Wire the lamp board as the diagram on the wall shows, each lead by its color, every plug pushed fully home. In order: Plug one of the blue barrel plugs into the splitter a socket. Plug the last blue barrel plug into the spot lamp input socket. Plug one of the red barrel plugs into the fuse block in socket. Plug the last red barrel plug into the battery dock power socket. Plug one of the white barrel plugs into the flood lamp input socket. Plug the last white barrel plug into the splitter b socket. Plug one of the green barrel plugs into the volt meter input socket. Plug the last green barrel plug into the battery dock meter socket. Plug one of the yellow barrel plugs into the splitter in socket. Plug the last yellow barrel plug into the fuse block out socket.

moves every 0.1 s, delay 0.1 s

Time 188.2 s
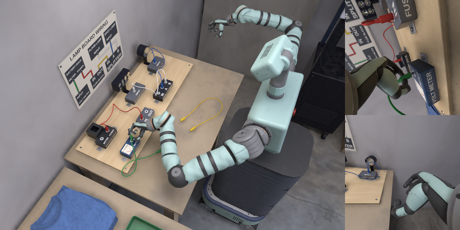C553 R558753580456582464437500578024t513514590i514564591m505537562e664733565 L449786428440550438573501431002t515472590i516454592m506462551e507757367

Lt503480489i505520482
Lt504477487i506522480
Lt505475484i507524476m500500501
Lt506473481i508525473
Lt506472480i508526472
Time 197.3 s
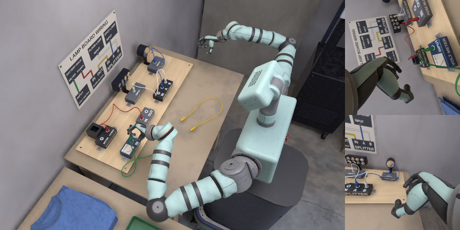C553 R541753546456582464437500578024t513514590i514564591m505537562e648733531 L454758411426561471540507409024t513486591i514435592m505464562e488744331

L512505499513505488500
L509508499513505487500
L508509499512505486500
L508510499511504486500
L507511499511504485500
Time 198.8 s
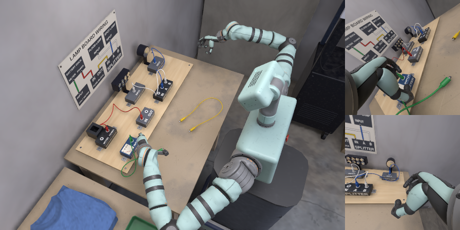C553 R541753546456582464437500578024t513514590i514564591m505537562e648733531 L468778413500596527542524413024t513486591i514435592m505464562e500749312

L505512500504500482500
L506512500504500482500
L506512501503500482500
L505512501503499482500
L505512501502499482500
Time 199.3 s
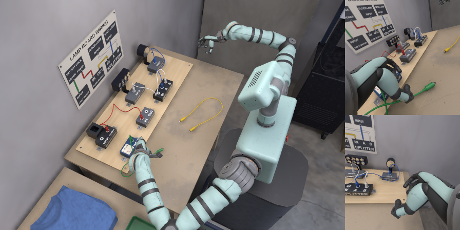C553 R541753546456582464437500578024t513514590i514564591m505537562e648733531 L472785414533588534549515414024t513486591i514435592m505464562e500754313

L506513501502499482500
L507514502501498484500
L507515502501498487500
L507514503501499491500
L507513503500500495500
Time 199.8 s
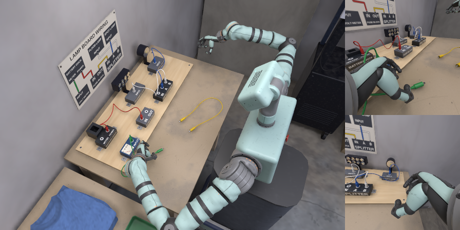C553 R541753546456582464437500578024t513514590i514564591m505537562e648733531 L475792416555575537554502416024t513486591i514435592m505464562e500761316

L505508502500500498500
hold
hold
hold
L510503504t500495500i500505500
L518509509500501500500
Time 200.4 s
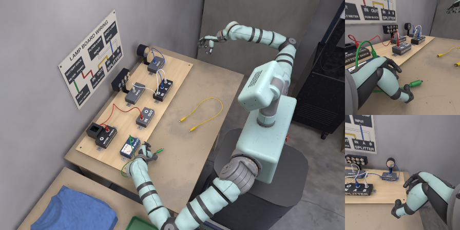C553 R541753546456582464437500578024t513514590i514564591m505537562e648733531 L477796417559572538554500416024t513486591i514435592m505464562e501764317

L517513509500502500500t501496500i501505500
L512515506500502500500i501505500
L507512503i501505500
L502508500t500498500i500505500
L501504499t500497500i500505500
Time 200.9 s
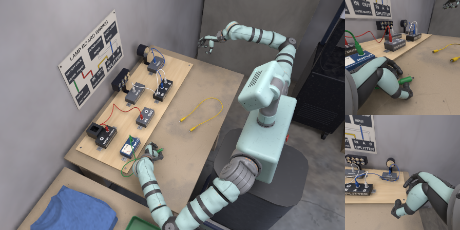C553 R541753546456582464437500578024t513514590i514564591m505537562e648733531 L484802421560572536552500415015t514481591i514442592m505464562e502768319

Lt500496500i500505500
Lt501496500i501505500
Lt501496500i501505500
Lt500496500i500505500
Lt500496500i500505500
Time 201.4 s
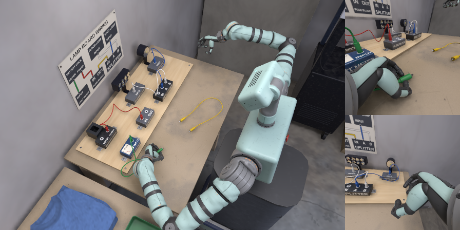C553 R541753546456582464437500578024t513514590i514564591m505537562e648733531 L484804421560572536552500415007t515476591i515450592m505464562e502769319

Lt500501499i500501499
Lt501489494i503511492m500500499
Lt503477485i505520482m500500497
Lt504471479i507524477
Lm500500497
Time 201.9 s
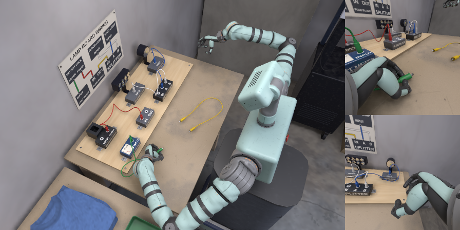C553 R541753546456582464437500578024t513514590i514564591m505537562e648733531 L484804421560572536552500415002t515473590i516453591m505463561e502769319

Lt504472479i507526476m500500497
L500497499t504473480i507526476
L499486500500501501500t504476483i507524479m500500497
L498474500500502504500i507525478
L494468501500504509500t503480487i505522482m500500498
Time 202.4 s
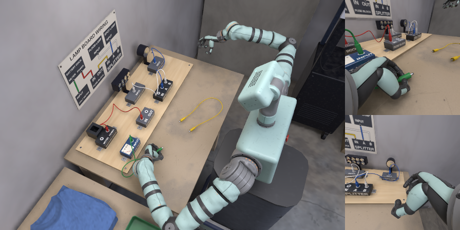C553 R541753546456582464437500578024t513514590i514564591m505537562e648733531 L484803421559572536552500414001t515471590i515452592m505463557e501767319

L491467501500506514500t502484490i504519486m500500498
L489470502500507517500t502488493i504516489m500500498
L487474502499507517500m500500498
L485476502499508517500m500499498
L483478502500508517500m500499499
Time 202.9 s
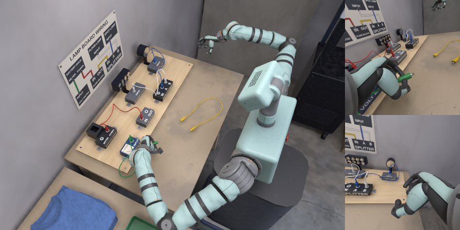C553 R541753546456582464437500578024t513514590i514564591m505537562e648733531 L478788422545584530542510410001t515472590i515453592m505463554e497759320

L482480503500507517500
L482481503500507518500t502484492i504516489
L480483503500507518500
L479485503499507517500t502483491i504517487
L478486503499507517500t503480488i505519484
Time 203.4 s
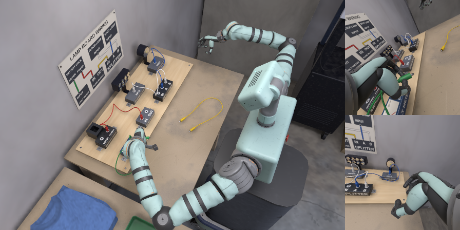C553 R541753546456582464437500578024t513514590i514564591m505537562e648733531 L466777423516596525522521405002t515473590i516454592m505462552e493754325

L478487503500507517500t503477485i505521481
L478488504500507518500t504475483i506523478
L477489503499507518500t505473480i507525475
L477491503499507517500t505472478i507525473
L476492504500507517500
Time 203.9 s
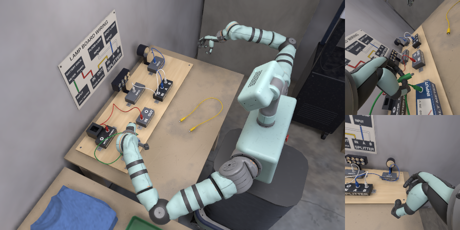C553 R541753546456582464437500578024t513514590i514564591m505537562e648733531 L452771426488597523501523403002t515473590i516454592m505462552e490753332

L476494504500507518500t505472479
L475495503500507518500
L475496503500507518500
L475498503500507518500
L476500503499507517500
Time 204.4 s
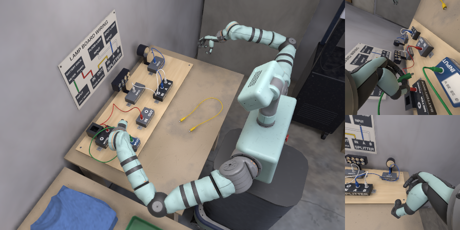C553 R541753546456582464437500578024t513514590i514564591m505537562e648733531 L437768429461588527479520404001t515472590i515453592m505462552e488755339

L476501504499507517500
L476502504500507518500
L476505503500507518500
L477509503500507518500
L477513503500506517500
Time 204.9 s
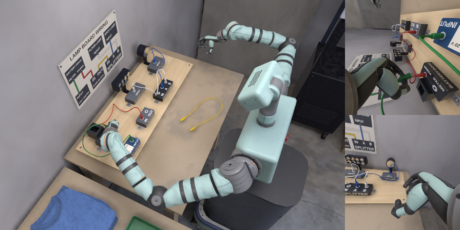C553 R541753546456582464437500578024t513514590i514564591m505537562e648733531 L423769431439572533461509408001t515472590i515453592m505462552e487759346

L478519502499505514500
L482524502499503509500
L489522501500501505500
L496516500
L499509499t504474481i507525474
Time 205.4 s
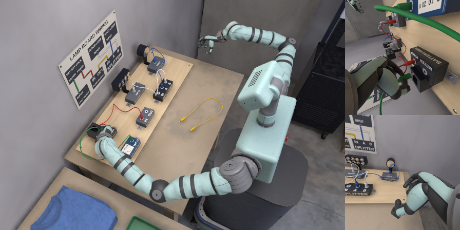C553 R541753546456582464437500578024t513514590i514564591m505537562e648733531 L412780433428558538453500412001t515472590i515453592m505462552e488764354

L501503499t504477484i506523478m500499499
L501500499t503481488i505521482m500499498
Lt503484491i504518486
Lt502487494i503515489
Lm500500501
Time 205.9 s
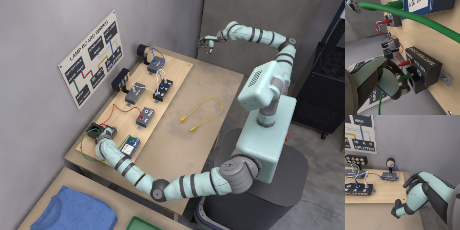C553 R541753546456582464437500578024t513514590i514564591m505537562e648733531 L411783434428558538453500412002t515472590i516453592m505461551e489765355

hold
hold
hold
L502498499
hold
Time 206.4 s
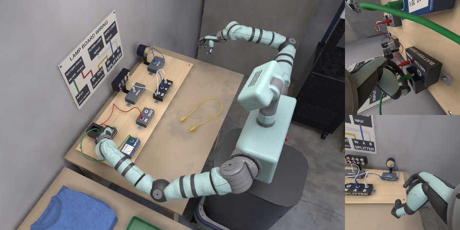C553 R541753546456582464437500578024t513514590i514564591m505537562e648733531 L411783434428558538453500412003t514473590i516454592m505461552e489765355

hold
hold
L500501498504500502500
L500505497507500504500
L500506497505500504500
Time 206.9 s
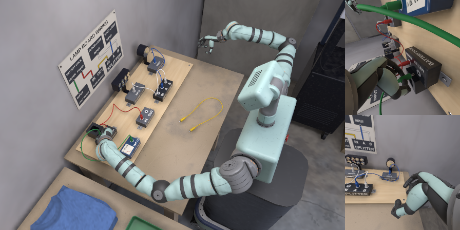C553 R541753546456582464437500578024t513514590i514564591m505537562e648733531 L411784433427555540453502412003t514473590i516454592m505461552e489767355

L501505498
L501504499
L501503499
L501501499
L501500499
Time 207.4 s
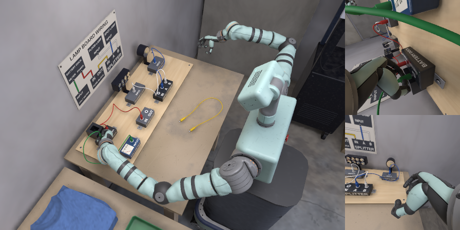C553 R541753546456582464437500578024t513514590i514564591m505537562e648733531 L411786433425552542453503412003t514473590i516454592m505461552e491770355

Lt503485492i503516487m500501501
Lt504481490i504518485
Lt505477486i505521480
L500500499t505475483i506523477
L500501498t506472480i507525474
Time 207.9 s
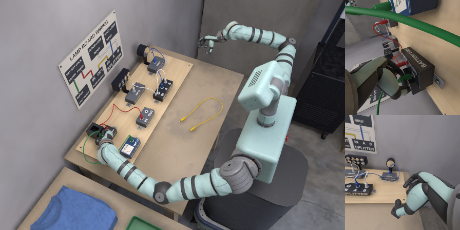C553 R541753546456582464437500578024t513514590i514564591m505537562e648733531 L411787433425552542453503412002t514473590i516454592m505462552e491770355

L500503498t506471479i508525473
L499505498
L499507497t506472479
L498509497
L498511497
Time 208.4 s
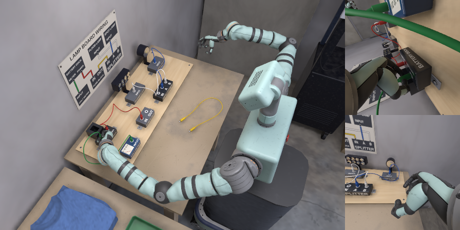C553 R542753546456582464437500578024t513514590i514564591m505537562e648733531 L411788433425552542453503412001t514472590i515453592m505462553e491771355

L498511496
L498512497t506473478i508527474
L498511497499500499500
hold
hold
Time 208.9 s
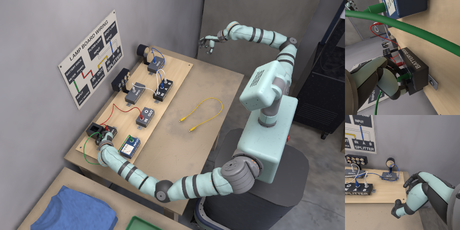C553 R542753546456582464437500578024t513514590i514564591m505537562e647733531 L411789433425551542453504412001t512470589i515451592m505462553e492771356

Lt507475480
hold
L499509498
L500504500
L502498502
L503495502
L503494501
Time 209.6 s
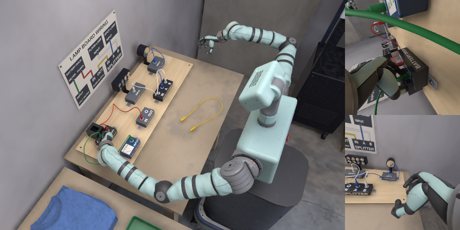C553 R541753546456582464437500578024t513514590i514564591m505537562e647733531 L411789433426552542453504412001t512470589i515451592m505462553e491771356

hold
L503495501
hold
hold
L500500499t505476482i506525479
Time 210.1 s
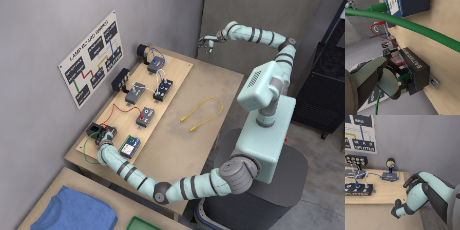C553 R541753545456582464437500578024t513514590i514564591m505537562e648734531 L411789433426552542453503412001t513470589i515452592m505462553e491771355

L499504497t502489494i503512493
L499502497t500501500i500501500
L498499498i500499500
L498498498t501502500i500498500
Lt501502500i500498500
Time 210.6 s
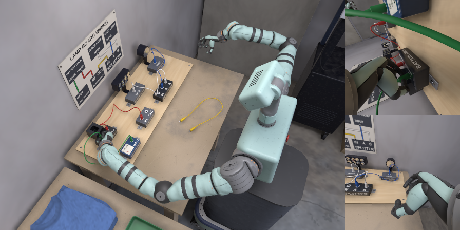C553 R542753546456582464437500578024t513514590i514564591m505537562e648733531 L411789433426552542453503412003t513472589i515450592m505462553e491771356

Lt500504500i499496499
Lt500509501i499491499m500501504
Lt500510502i499488498m500502506
L504494496t501503501i500496500m500501507
L511486492t500505500i499495500m500500505
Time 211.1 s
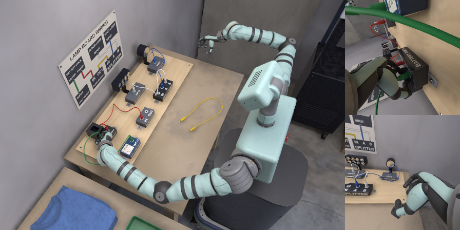C553 R541753546456582464437500578024t513514590i514564591m505537562e648734531 L410789432426552542453503412016t513480590i514441591m505464556e491771355

L517479487501498498500t500504499m500499504
L521475483504495494500
L521475482506492490500t500502500
L516480485507490488500
L512485488507489487500
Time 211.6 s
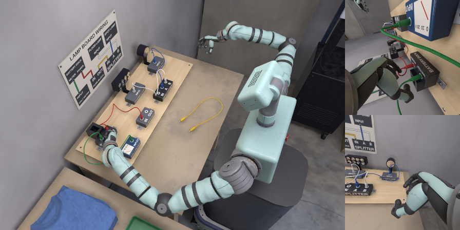C553 R541753546456582464437500578024t513514590i514564591m505537562e648734531 L419779425427556538460511409023t514485590i513436591m505463562e493770341

L510487488507488487500
L510487488507488487500
L510487487508489487500
L510487486508489488500
L510488486507489487500
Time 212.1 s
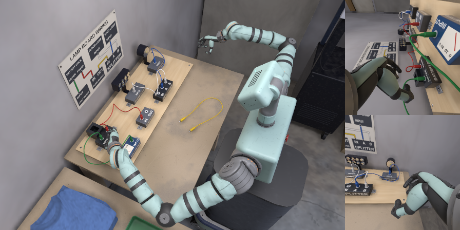C553 R541753546456582464437500578024t513514590i514564591m505537562e648733531 L425772419435569531486530406023t514486590i513436591m505463562e495768331

L509487486507489487500
L508488485507489487500
L508489485507488487500
L509489485507488487500
L509489485507489487500
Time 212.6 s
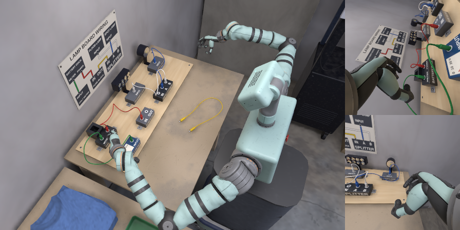C553 R541753546456582464437500578024t513514590i514564591m505537562e648733531 L429767411446579528515542411023t514486590i513436591m505463562e498765323

L508489484507489488500
L508490484507488487500
L508490483507488487500
L508490483507489487500
L507490483507489487500
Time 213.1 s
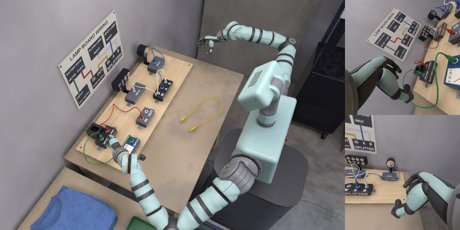C553 R541753546456582464437500578024t513514590i514564591m505537562e648733531 L434762403460587529545546423023t514486590i513436591m505463562e500761316

L507491483507488487500
L507492483507488488500
L508492483507489488500
L508492482507489487500
L508492482507488487500
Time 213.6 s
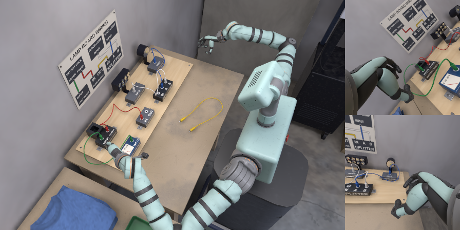C553 R541753546456582464437500578024t513514590i514564591m505537562e648733531 L438758394473591533568542440023t514486590i513436591m505463562e504755309

L507493482507488487500
L507494482507489487500
L508494482507489488500
L508495482507489488500
L508495481507489487500
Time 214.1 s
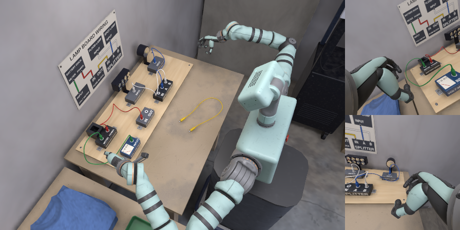C553 R541753545456582464437500578024t513514590i514564591m505537562e648733531 L442755384489590542589528464024t514486590i513436591m505463562e509748301

L508496481507488487500
L508496481506488487500e511491490
L508497481506489488500
L509498480505491490500
L511498480504493492500
